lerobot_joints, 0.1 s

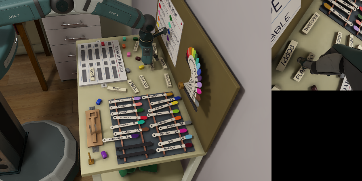R joints -8 74 46 61 108, 736 123 837, 10 59 -80, -14 -79 -60, 0, tips 63 42 114, 20 43 119, 5 40 64. Torso joints 675. Base. Camera 556 -781 1633, 9 66 -75, 99 -12 2
{"j1.pos": -8.0, "j2.pos": 74.2, "j3.pos": 45.6, "j4.pos": 60.6, "j5.pos": 107.7, "grip.pos": 0, "thumb_x.pos": 63.2, "thumb_y.pos": 42.3, "thumb_z.pos": 114.3, "index_x.pos": 19.8, "index_y.pos": 43.1, "index_z.pos": 119.3, "middle_x.pos": 5.1, "middle_y.pos": 40.3, "middle_z.pos": 63.8, "t1.pos": 675.5, "forward.pos": 0.0, "left.pos": 0.0, "turn_left.pos": 0.0}

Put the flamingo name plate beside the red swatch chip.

{"j1.pos": -8.0, "j2.pos": 74.3, "j3.pos": 45.6, "j4.pos": 60.4, "j5.pos": 107.6, "grip.pos": 0, "thumb_x.pos": 63.2, "thumb_y.pos": 41.4, "thumb_z.pos": 114.3, "index_x.pos": 19.8, "index_y.pos": 43.2, "index_z.pos": 119.4, "middle_x.pos": 5.1, "middle_y.pos": 40.3, "middle_z.pos": 63.8, "t1.pos": 675.4, "forward.pos": 0.0, "left.pos": 0.0, "turn_left.pos": 0.0}
